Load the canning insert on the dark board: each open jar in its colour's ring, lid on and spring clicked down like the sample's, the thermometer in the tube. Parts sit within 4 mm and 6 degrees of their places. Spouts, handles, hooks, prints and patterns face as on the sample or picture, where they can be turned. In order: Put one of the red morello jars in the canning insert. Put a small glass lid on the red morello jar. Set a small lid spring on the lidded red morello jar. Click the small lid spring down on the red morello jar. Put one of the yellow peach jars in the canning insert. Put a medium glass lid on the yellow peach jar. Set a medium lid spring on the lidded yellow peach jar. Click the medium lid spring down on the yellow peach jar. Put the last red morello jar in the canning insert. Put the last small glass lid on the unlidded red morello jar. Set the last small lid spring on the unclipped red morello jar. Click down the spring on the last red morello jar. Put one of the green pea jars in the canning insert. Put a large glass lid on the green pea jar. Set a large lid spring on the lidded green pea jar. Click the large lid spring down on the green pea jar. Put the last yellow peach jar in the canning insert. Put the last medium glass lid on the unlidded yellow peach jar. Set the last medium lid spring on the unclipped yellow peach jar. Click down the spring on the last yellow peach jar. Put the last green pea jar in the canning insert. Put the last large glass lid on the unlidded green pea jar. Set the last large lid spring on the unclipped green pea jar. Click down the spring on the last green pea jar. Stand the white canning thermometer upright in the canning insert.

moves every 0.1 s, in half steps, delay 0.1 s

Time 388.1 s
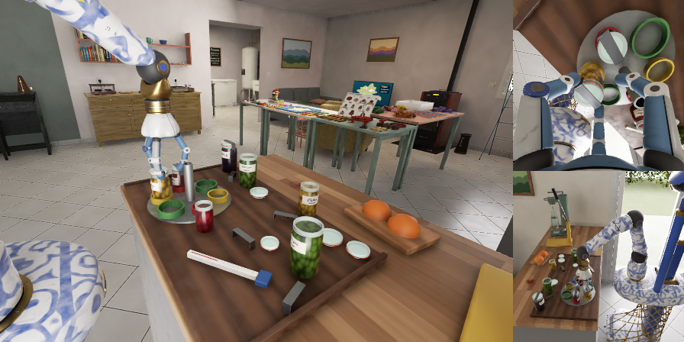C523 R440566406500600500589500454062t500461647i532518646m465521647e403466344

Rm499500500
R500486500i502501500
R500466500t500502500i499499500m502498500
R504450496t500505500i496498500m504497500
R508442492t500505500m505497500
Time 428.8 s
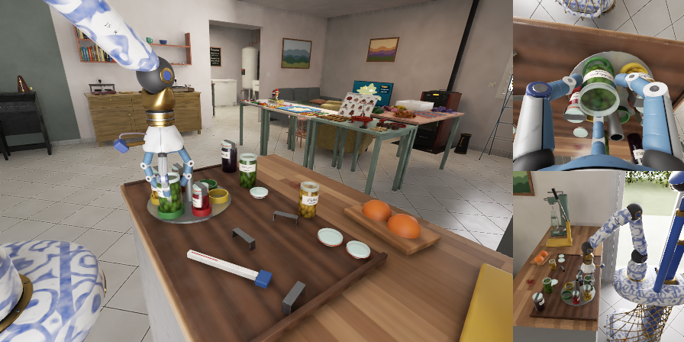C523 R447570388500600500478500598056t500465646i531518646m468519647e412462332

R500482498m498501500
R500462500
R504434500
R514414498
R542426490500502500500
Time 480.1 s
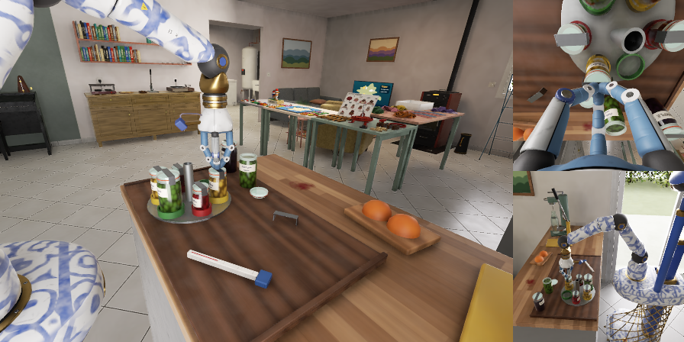C523 R474562408500600501491500600000t500494647i506505647m493504647e422473352

hold
R502514502t500506497i492494496m507495496
R502500502t500505498i493495497m506496497
R500494500t500495500i502500499m498501499
R500490500t500480501i518510501m482510501
R504490502t500471500i529516500m472516500
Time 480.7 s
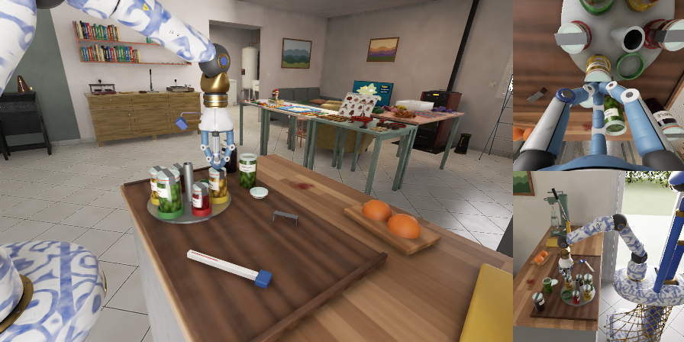C523 R475562408500600500491500600000t500493647i506504647m493504647e422473352

R510496506t500472499i527515500m474515500
R512500508t500482499
R510500508
R510500508
R510502506
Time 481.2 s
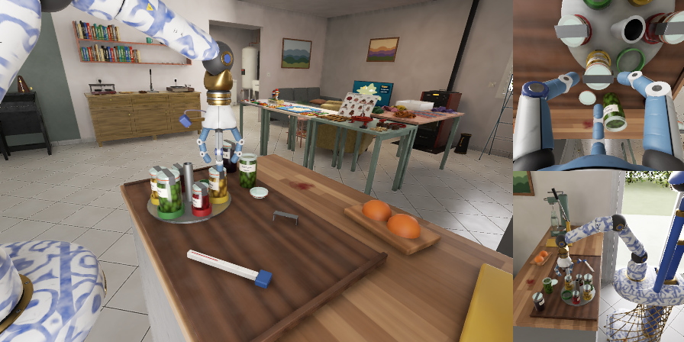C523 R477561409500600500491500600066t500459647i536520647m464521647e423474353

hold
R502508500
R500522500
R500532500t500503500i497498500m503498500
R500524500i497499499
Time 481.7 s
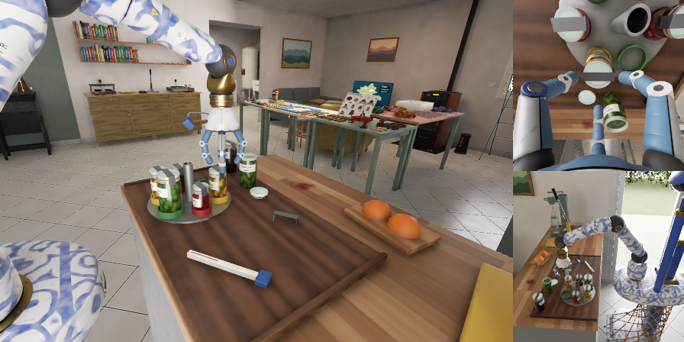C523 R478564410500600500491500600068t500458647i537521647m463521647e425476355

R500512498t500503499i496498499m503498499
Rt500503500i497499500m503498500
R500500500t500503500i497498500m503498500
R500492502t500502500m502499500
R500486500t500503499i497498499m503499499
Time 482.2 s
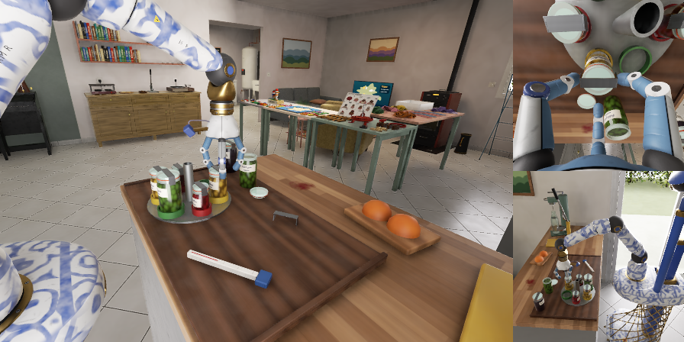C523 R478567410500600500491500600060t500462647i533519647m468519647e425476355

hold
hold
R500498500i498498500
Rt500502500
Rm500500501
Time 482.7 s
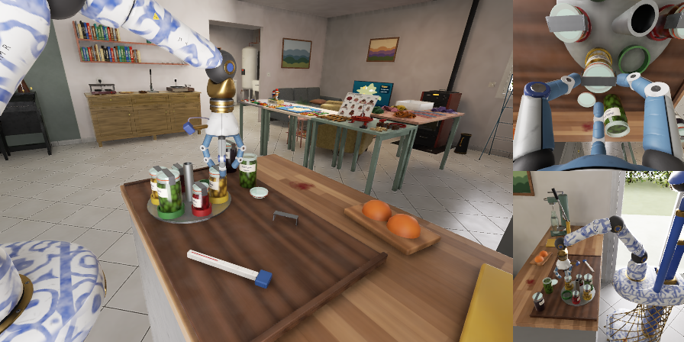C523 R478565410500600500491500600057t500463646i532520647m470518646e425476355

R500502500
R500508500i499498499m499500500
R500510500t500501500i499499500
R500504500t500500499i500501500m500500499
Rt500499500i501501501m500501500
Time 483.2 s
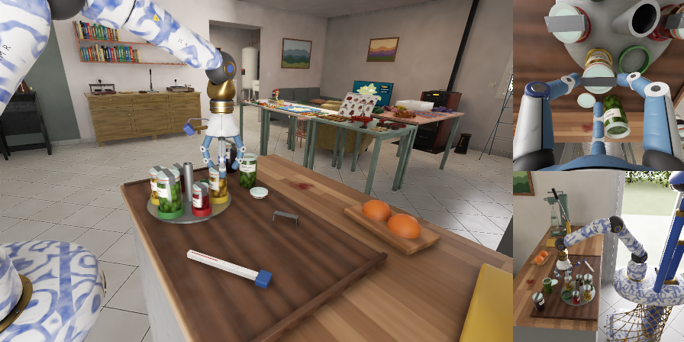C523 R478566410500600500491500600057t500463647i532519646m470518646e425476355

Rt500498500i502501500m499501500
Rt500497500i502501500m497502500
Rt500497500i503501500m497502500
Rt500497500i503501500m496502500
R500496500t500499500i502500500
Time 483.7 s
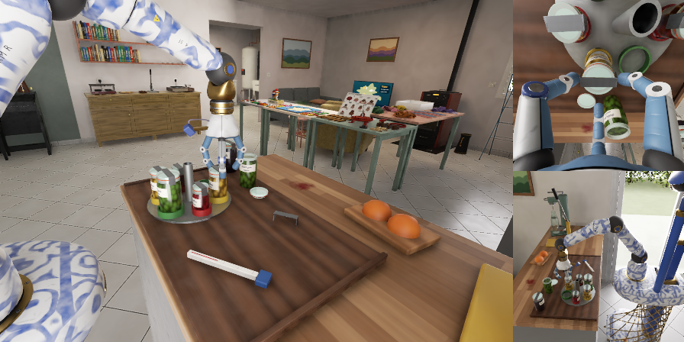C523 R478566410500600500491500600063t500460646i534521647m468519646e425476355

R500482500m498501501
R500466502
R508464512500502500500
R520470526500504500500m499500500
R534482548500506500500
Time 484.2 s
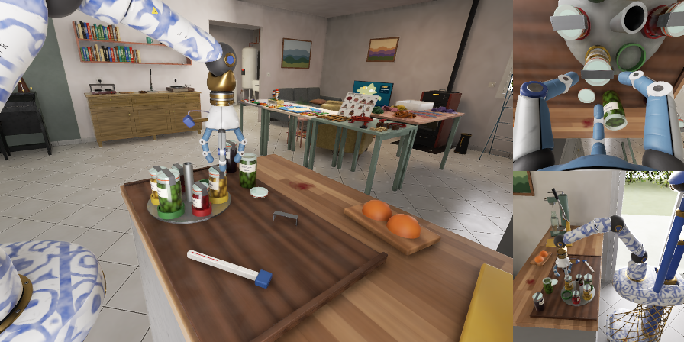C523 R479559412500600500492500600067t500459646i536521647m465521647e426477356

R546494568500510500500
R552500576500512500500
R552502576500510500500
R542502560502508500500
R528504542502506500500
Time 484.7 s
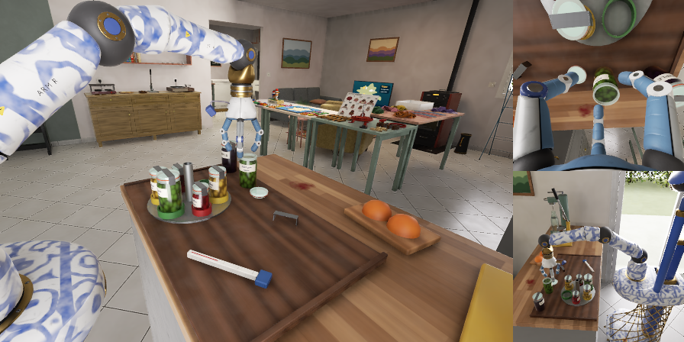C523 R491558431500600499501501600067t500459646i536521647m464521647e440500370

R514500520
hold
hold
R500500500
hold
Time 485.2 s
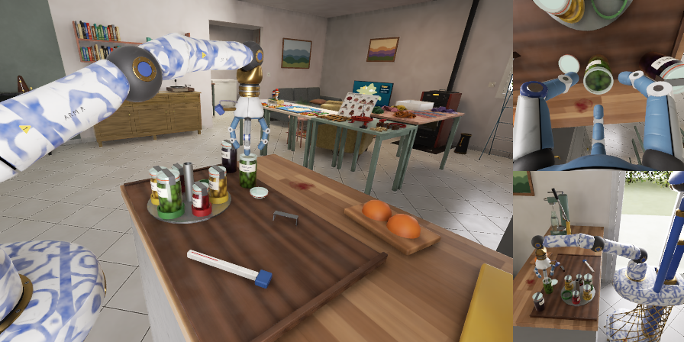C523 R494558434500600499503501600067t500459646i536521647m464521647e444507372

hold
R500500500
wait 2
R500534500
R500566500t500503500i497498500m502499500
R500560500t500505500i495497500m504497500
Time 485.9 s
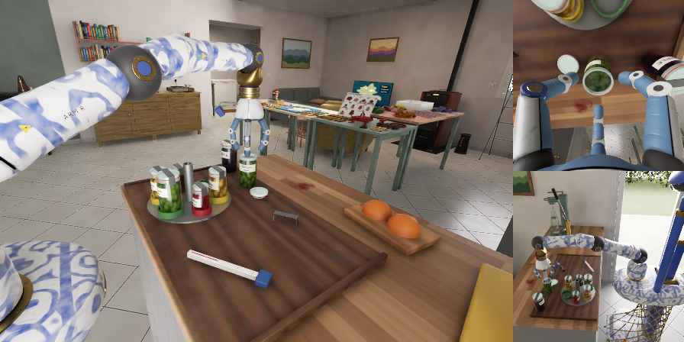C523 R494563435500600499503501600067t500459646i536521647m464521647e443506372

R500538498
R500518498t500505500i495497500m504497500
Rt500505500i495497500m505498500
Rt500505500i495497500m505498500
Rt500499500i499500500m505498500
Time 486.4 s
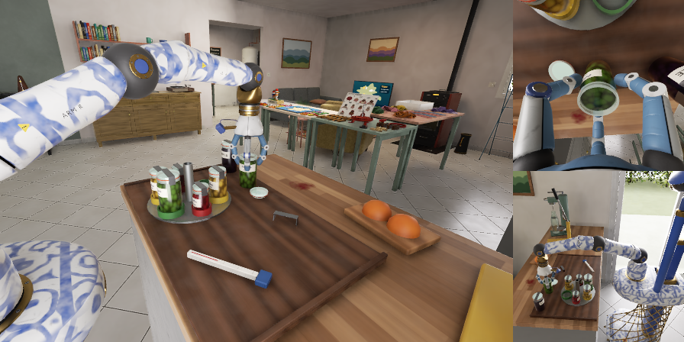C523 R494571435500600499503501600054t500465647i530517647m469518647e442506373

Rt500506498i492495497m508495497
Rt500513496i483490493m516491494
R498496500t500519493i476486489m522487490
R490480496500506500500i477487490
R480462492500514500500t500518494
R468450488500524500500e462454490
R458448484500532500500i479486490
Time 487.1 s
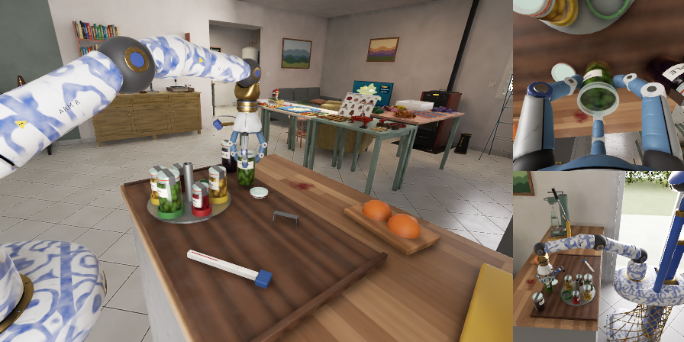C523 R492567434500600500508500600049t500467646i528517646m471516646e440502372

R452464484500534500500
R450486482500534500500
R450496482500536500500
R450498482500536500500
R452498482500534500500
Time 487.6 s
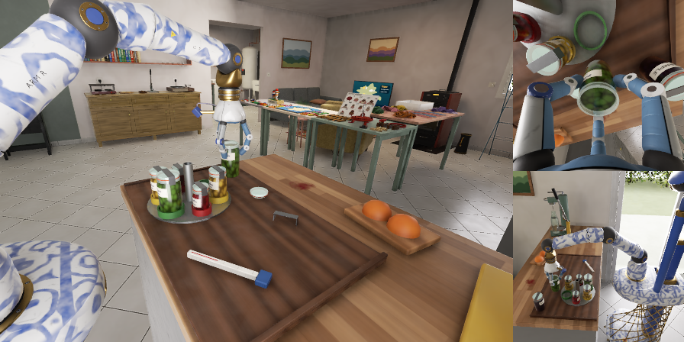C523 R479560429500600500539500592049t500467646i528516646m471516646e427488367

R452496482498534500500
R452496484498534500500
R454498484500534500500
R462508486500526502500
R476514490500516502500
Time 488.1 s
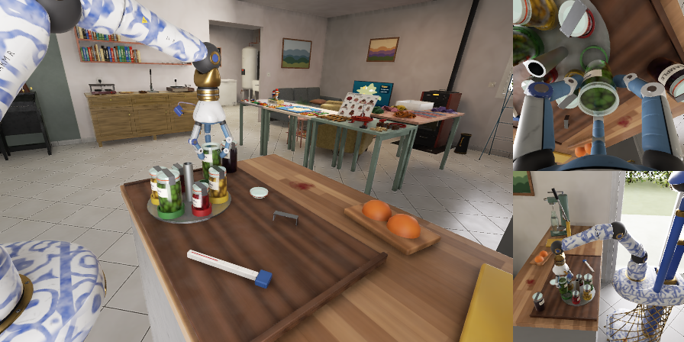C523 R466560424501600500567499574049t500467646i528516646m471516646e416479363

R490510496500508500500
hold
R500498500
R500498500
R500500500
R500506498
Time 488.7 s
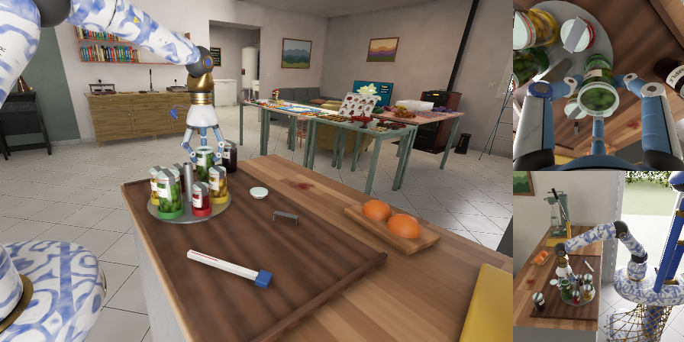C523 R463563423500600500573500568049t500467646i528516646m471516646e414478362

R500514498500498500500
R500518500
R498520500
R500518500
R500514500
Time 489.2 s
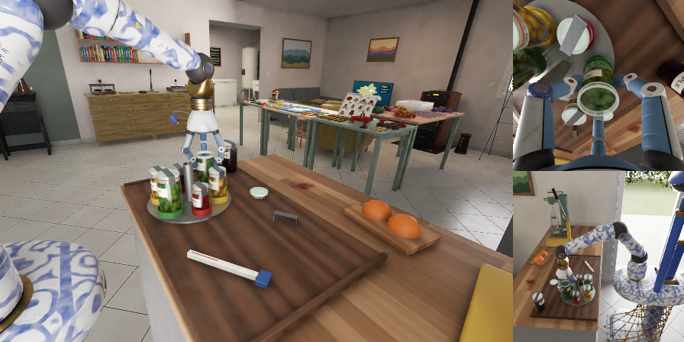C523 R463568423500600500572500569049t500467646i528516646m471516646e415479363

R500510498
R500506498m520487491
R500502500
hold
R500500500
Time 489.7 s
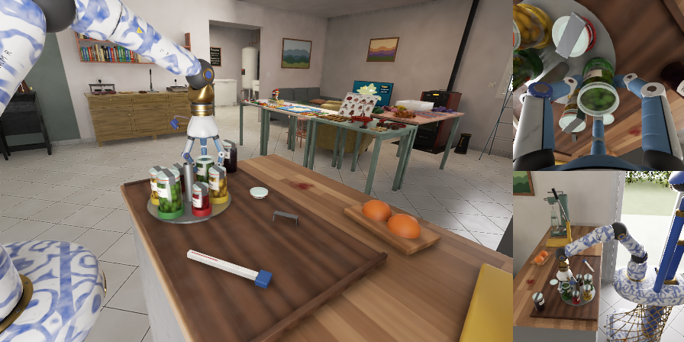C523 R463570423500600500572500569049t500467646i528516646m471516646e415480364

hold
Rt500513496i484489494m516490494
Rt500505499i494496499m506496499
R500498500t500499500i501500500m499500500
Rt500499500i501501500m499501500
Rt500498500i501501500m499501500
Rt500498500i502501500m498501500
Rt500495500i505503500m496502500
Rm496502500
hold
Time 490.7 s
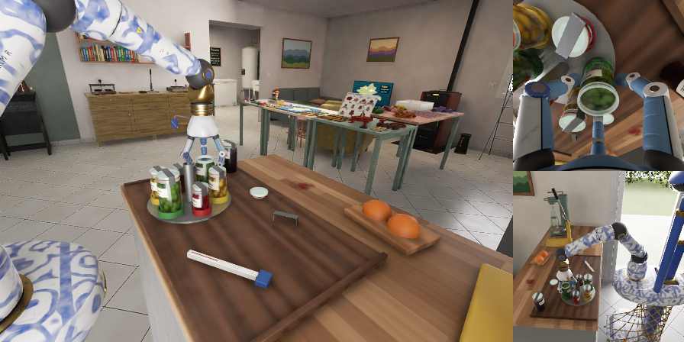C523 R463570423500600500572500569060t500461646i532519647m467519647e415480364

R500488500
R500470500i501500500
R502450498
R506432498
R524442496498508502500
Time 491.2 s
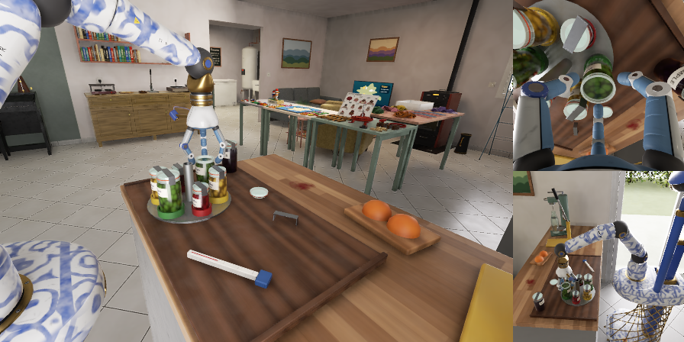C523 R463559423500600500572500569064t500460646i535520647m465520647e415477361

R546466494500518502500
R566486492500526500500
R580496486500530500500e536530522
R584508486500532500500e542536522
R584520488500532500500
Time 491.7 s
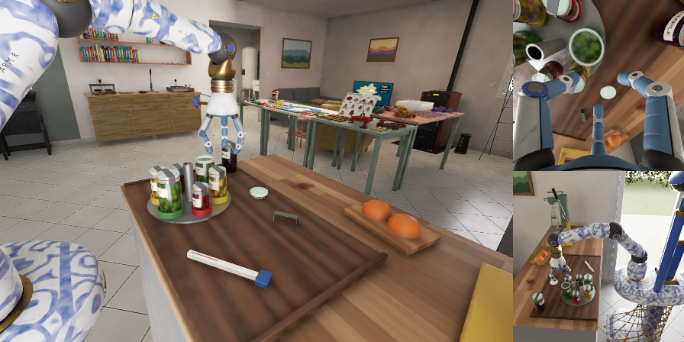C523 R479555421500600500585500552064t500460646i535520647m465520647e421482364

R578538486500530498500
R570554488500526498500
R562564490500522498500
R556570490502520500500
R538562492502516500500
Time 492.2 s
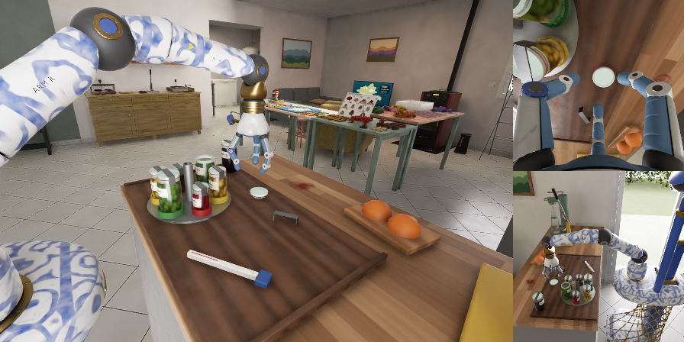C523 R499568418500600499596501529064t500460646i535520647m465520647e435494369

R520546496
R506526500500502498500
hold
hold
hold
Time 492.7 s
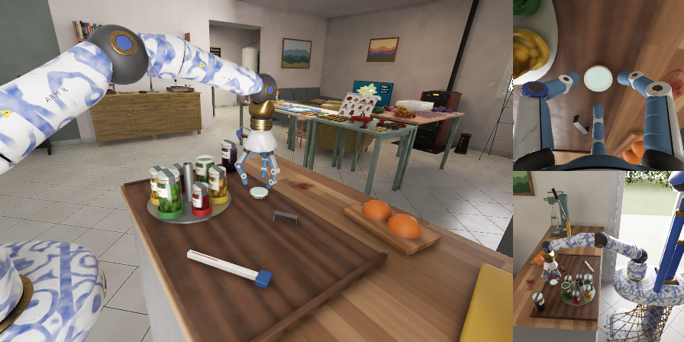C523 R503577418500600500597500523064t500460646i535520647m465520647e439499370

hold
hold
R500500500
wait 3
R500528498
R500554498t500502500i497498500m503499500
R500546500t500505500i495497500m505498500
R500522500
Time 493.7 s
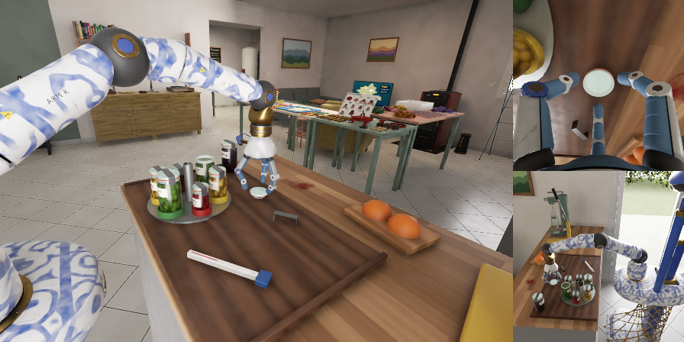C523 R503583417500600500597500524064t500460646i535520647m466520647e440501371

R500506500t500505500i495497500m505497500
R500502500t500504500i495497500m505497500
Rt500504500i495497500
Rt500501500i497498499m503498499
Rt500505498i492495497m508495497
Rt500510497i487492495m513492495
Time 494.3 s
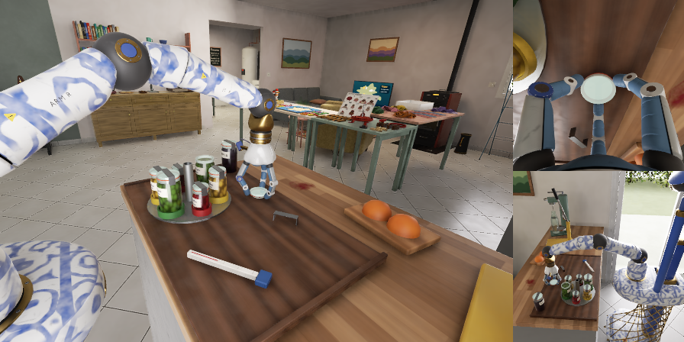C523 R503586418500600500597500523050t500466647i529516647m471517647e440502372

R500496500t500511497i486492495m514492495
R500482500i486493495
R498464500
R490440500500504500500
R476420502500510500500t500510497
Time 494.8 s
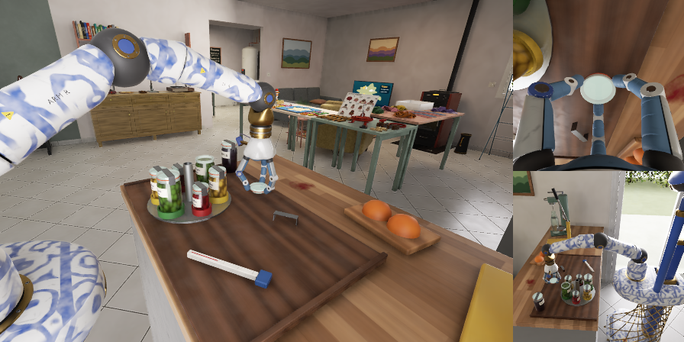C523 R502578418500600500597500522048t500467646i528516646m472516646e438499370

R458418506500516500500
R444426510500520500500e452460496
R438430510500524500500
R432438510498526502500
R424456512498528502500
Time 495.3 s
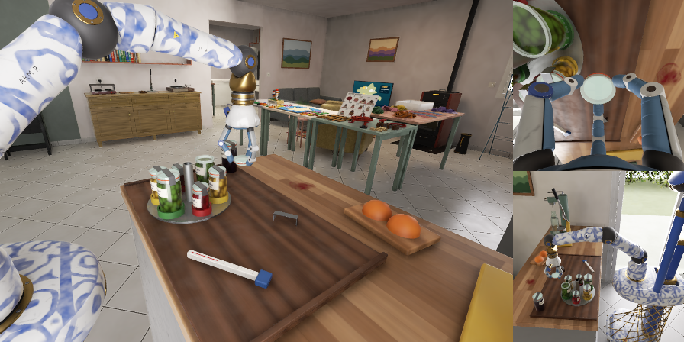C523 R487558420500600500600500502048t500467646i528516646m472516646e426487367

R418474514500530500500
R414486514500530500500
R418494512500530502500
R436500510500524500500
R458500506498516500500
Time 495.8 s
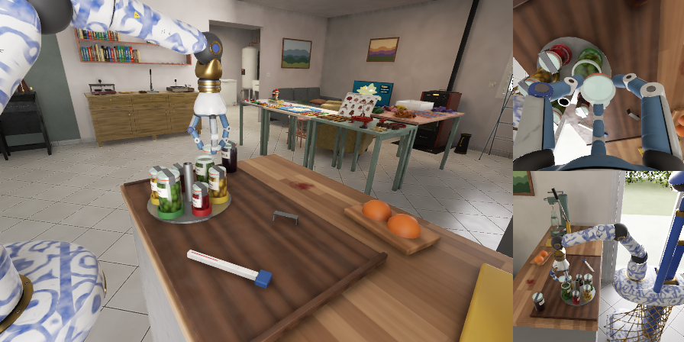C523 R467555423500600500597500477048t500467646i528516646m472516646e413480365

R480500502
R496500500500502502500
hold
hold
R500514500
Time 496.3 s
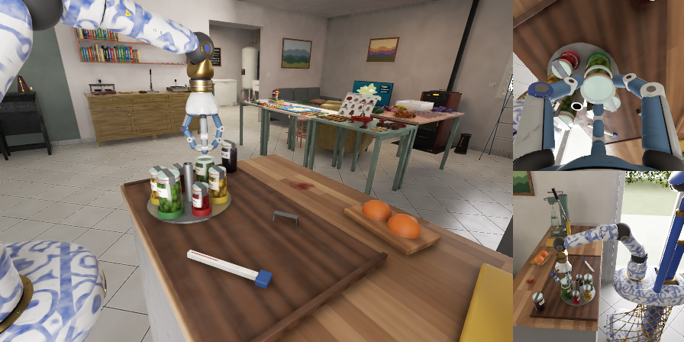C523 R463555423500600500596500472048t500467646i528516646m472516646e409479364

R500526500
R500526500
R500520500
R500514500
R500510500
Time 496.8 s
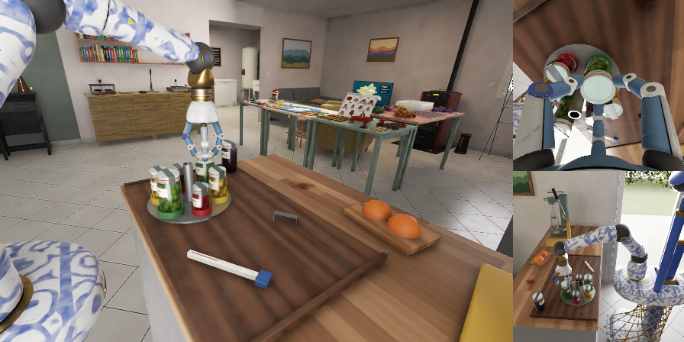C523 R463561423499600500596500472048t500467646i528516646m472516646e409480366

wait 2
R500500500
hold
Rt500508498i490494497m511494497
Rt500503499i496498499m504498499
R500498500t500499500i501500500m499500500
Rt500499500i501501500m499501500
R500498500t500498500i501501500m499501500
Rt500498500i502501500m498501500
Rt500495500i505503500m496502500
Rt500496500m496502500
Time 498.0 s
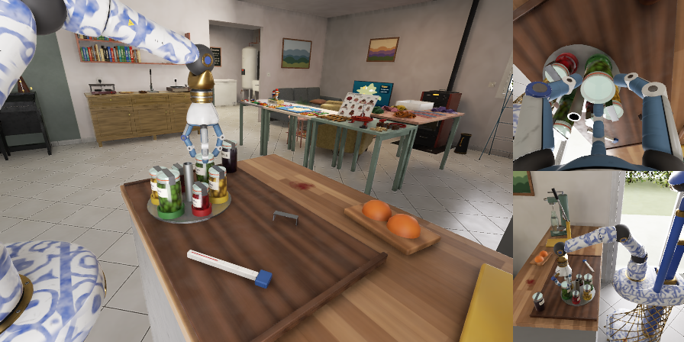C523 R463561423499600500596500472055t500464646i530517647m469518647e409481366

Rt500501500i501501500m499501500
R502488498t500496500i504502500m496503500
R504472496t500491500i508505500m492505500
R520464482500506500500t500490500
R542468462500514500500e510492490
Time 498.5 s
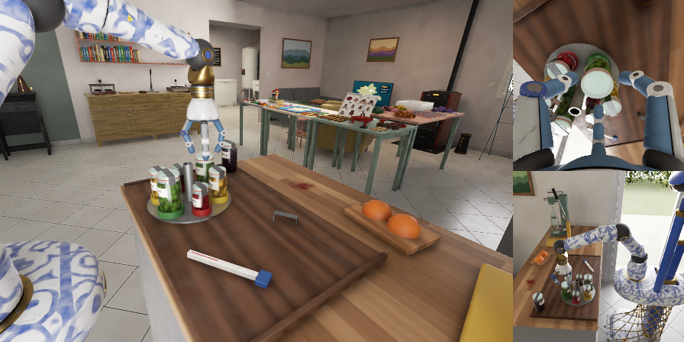C523 R465556422500600500595500470075t500454646i539523647m461523647e410479364

R560480448500520500500
R568492442500522500500
R572498438498522500500
R574500436498524500500
R574500438500524498500
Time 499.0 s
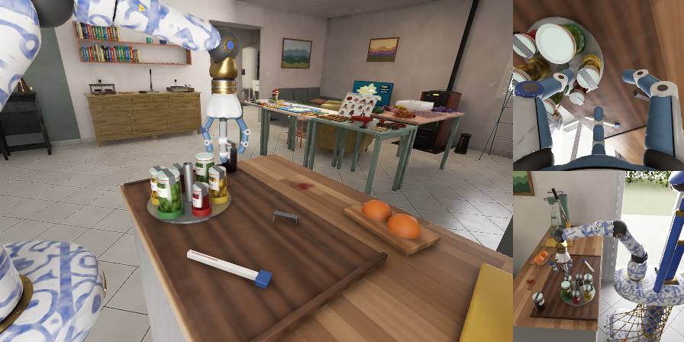C523 R481554408499600500588501453079t500452646i541524647m459524647e416478362

R572500438500524498500
R570508438500522500500
R570520440500522500500
R566536444500522500500
R558552450500518498500
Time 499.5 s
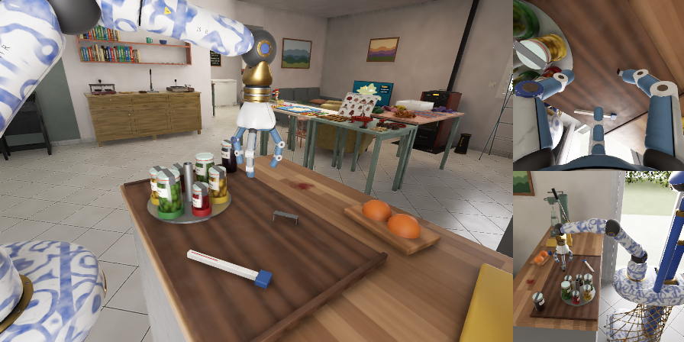C523 R501557391499600500576501435079t500452646i541524647m459524647e427481360

R552562454500516498500e538530512
R550566454498518500500
R546558460498516498500
R538546468500512498500
R522528480
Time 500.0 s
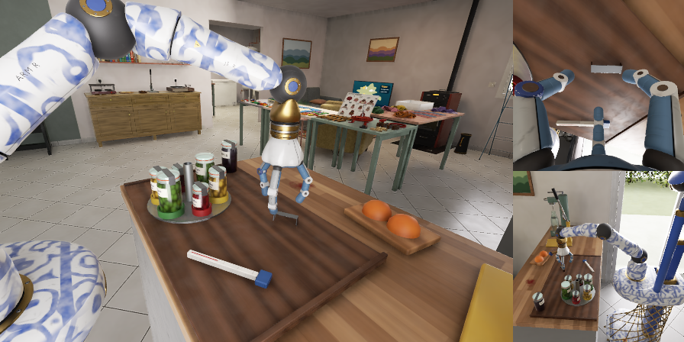C523 R515574379499600499564500423079t500452646i541524647m459524647e439489362

hold
hold
hold
R500500500
R500500500500502500500
hold
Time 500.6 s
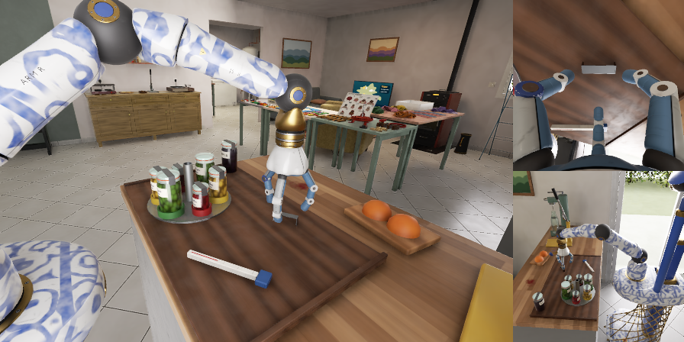C523 R517576378500600500563500423079t500452646i541524647m459524647e441491362

R500500500
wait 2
R500502500
R500518500
R502534500
R502536500
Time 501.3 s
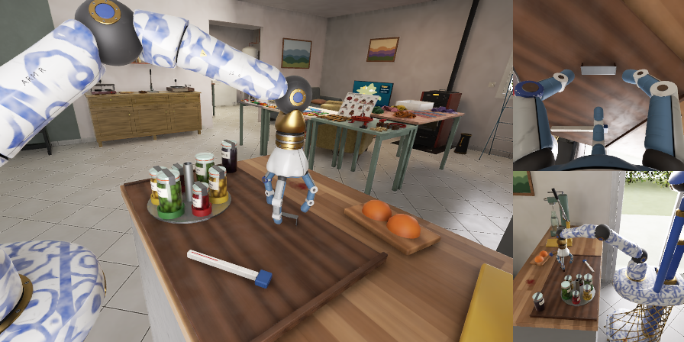C523 R517578378500600500563500422079t500452646i541524647m459524647e442492362

R500532498t500503500i498498500m502498500
R498520498t500505500i496497500m504497500
R500510500t500505500
Rt500501500i499500500m501500500
Rt500504500i495497499m505497499
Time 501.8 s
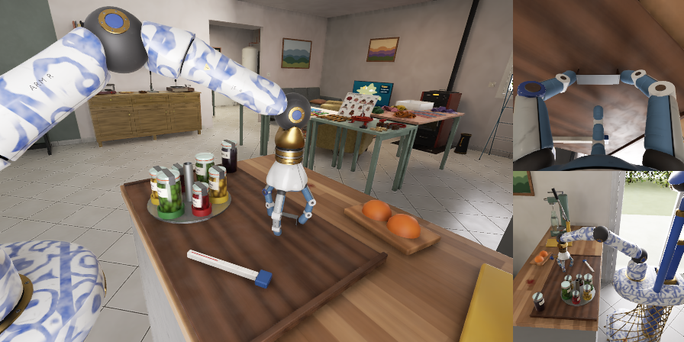C523 R518585378500600500563500422071t500456646i538522647m462521647e443494363

Rt500502500i498499500m502499500
Rt500503500i496498500m504498500
Rt500505499i493496499m506497499
hold
R496496502t500506499i494495499
R486482510500504500500t500504500i497495499m501500500
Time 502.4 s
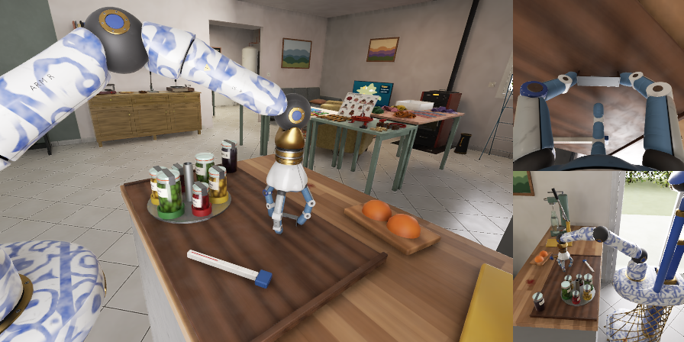C523 R518585378500600500563500422062t500459646i534522647m469518646e443494363

R472462520500508500500t500503500i499495500m499501501
R458444530500512500500t500502500m498501501
R450434536500514500500i500497500m498501501
R448428540500514500500m498501500
R446428540500516500500t500502500m498501500
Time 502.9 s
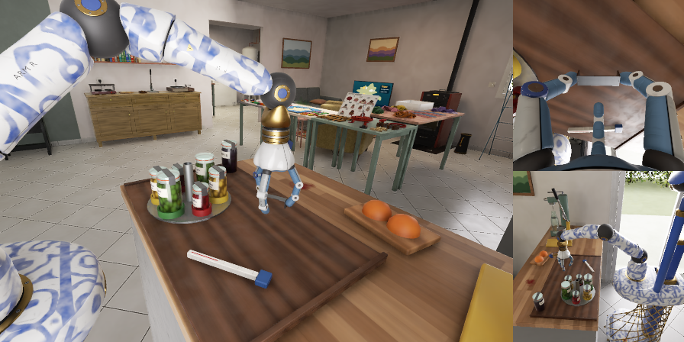C523 R509574384500600500556500417064t500458647i536521647m468519646e434488363

R446430540500516502500
R444432542500516502500e452480500
R440442546500516500500i499498499m499500500
R432456552500518500500
R428476554500520502500t500501499
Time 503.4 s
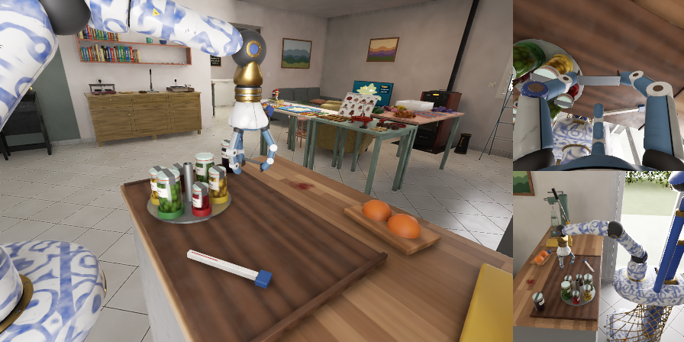C523 R493555395501600500542500409065t500458647i536521647m467519646e420480362

R424492556500522502500
R424500558500522500500
R422500558500520500500t500502500i498498500
R424500556500520502500t500503500i496497500m502499500
R428502554500520502500t500504500e458512516
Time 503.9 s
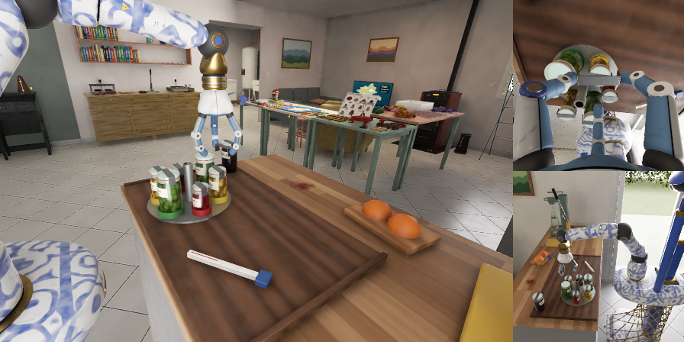C523 R470552412500600500521500402066t500458646i536521647m466519646e404479365

R444510542500516502500
R462518528500512500500t500503500i498497500
R482512512t500502500m499501500
hold
Ri499497499
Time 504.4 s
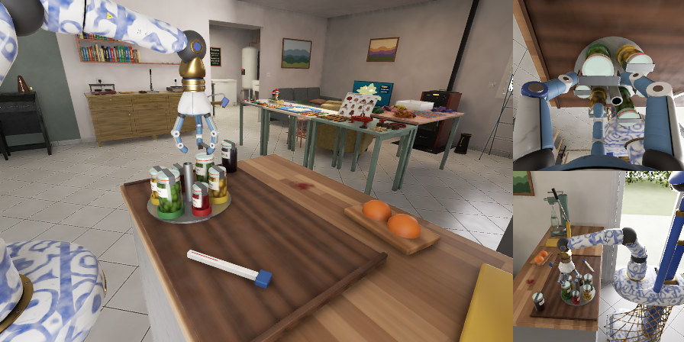C523 R458555420500600500510500401064t500459647i536522647m468518646e398481367

R502500500t500501499i499498499m499501500
hold
R500508500500498502500
R500516500500496502500m499500500
R500522500t500503500i498497500m500499500
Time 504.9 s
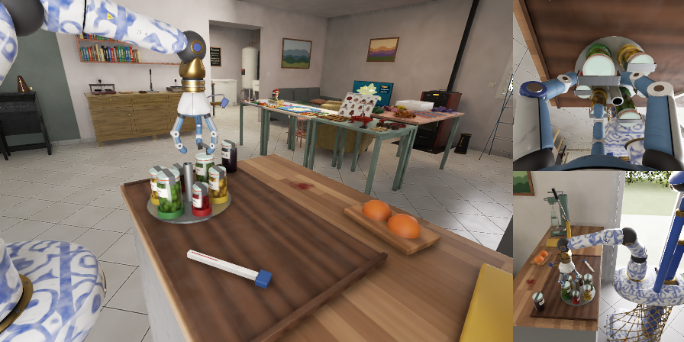C523 R458556420499600500511500401066t500458646i536521647m466520646e399482368

R500522500i497497500m501499500
R500518500i497496500m502499500
R500516500m501500500
R500512500i498497500
R500508500t500502500m499501500
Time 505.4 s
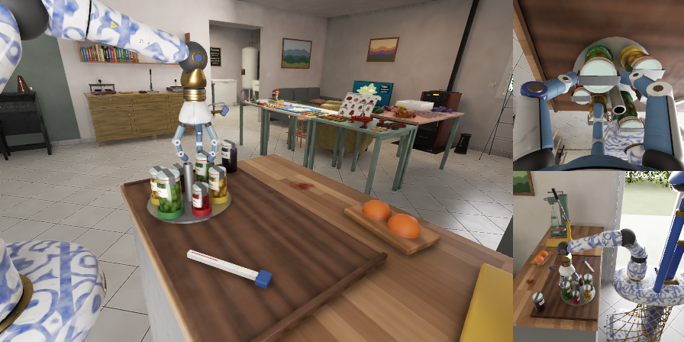C523 R459561421499600500512500401064t500458647i536521647m467519646e399483369

Ri498498499
hold
R500502500i499498500
Rt500501500i499498500m499500500
Ri499499500
Ri499499500m499500500
Rt500499500i501500500
Ri501501500m499501500
Rt500498500i502501500m498501500
Rt500497500i502501500m498502500
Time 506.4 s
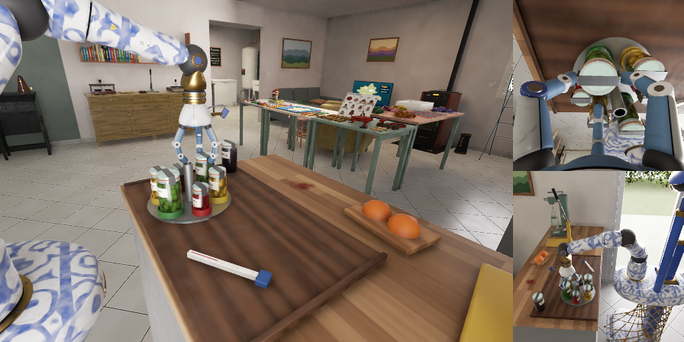C523 R458562421499600500512500401068t500457647i537522647m465520646e399483369

Rt500495500i504502500m496502500
Rt500497500i503501500m495503500
hold
hold
R500496498
